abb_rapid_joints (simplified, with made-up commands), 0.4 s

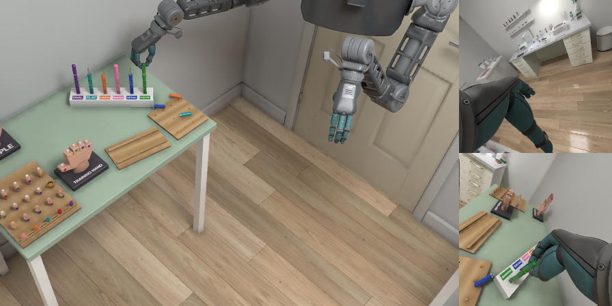R joints -46 12 63 116 37 -58 10, 140 -683 938, 0 -4 -100, 61 -79 3, 5, tips 15 37 124, 24 57 125, 7 56 125, -10 43 56. L joints 25 -9 -37 120 -16 -115 29, 459 -3 1137, 0 0 -100, -100 0 0, 96, tips 15 12 123, 21 -106 124, 4 -106 125, -13 -107 122. Torso joints 465. Base. Camera 1638 -170 2301, -65 -7 -76, -19 98 7
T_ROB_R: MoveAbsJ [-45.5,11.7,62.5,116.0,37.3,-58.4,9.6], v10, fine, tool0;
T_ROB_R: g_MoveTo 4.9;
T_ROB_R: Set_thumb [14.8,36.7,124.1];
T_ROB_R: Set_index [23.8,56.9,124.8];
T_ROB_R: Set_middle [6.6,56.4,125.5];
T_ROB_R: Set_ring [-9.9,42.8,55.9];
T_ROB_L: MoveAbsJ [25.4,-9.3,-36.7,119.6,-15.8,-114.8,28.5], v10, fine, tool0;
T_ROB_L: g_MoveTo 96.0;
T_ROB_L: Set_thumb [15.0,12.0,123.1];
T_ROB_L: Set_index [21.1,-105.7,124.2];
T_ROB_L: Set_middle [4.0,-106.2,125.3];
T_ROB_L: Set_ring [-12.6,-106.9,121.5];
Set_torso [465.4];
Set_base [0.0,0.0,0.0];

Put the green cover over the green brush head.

T_ROB_R: MoveAbsJ [-45.2,11.4,61.9,115.2,36.9,-57.5,9.3], v20, fine, tool0;
T_ROB_R: g_MoveTo 0.0;
T_ROB_R: Set_thumb [14.8,45.2,121.3];
T_ROB_R: Set_index [22.9,53.1,123.4];
T_ROB_R: Set_middle [5.7,51.2,123.3];
T_ROB_R: Set_ring [-9.8,42.9,55.9];
